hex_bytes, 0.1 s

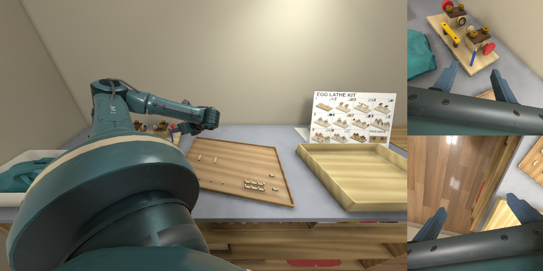R 430 157 75, 0 100 0, -54 0 84, 110. L -103 325 540, -60 52 60, 71 0 71, 60. Base. Head 57 34. Camera 491, 0 57 83, 100 0 0

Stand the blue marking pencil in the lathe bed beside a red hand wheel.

done
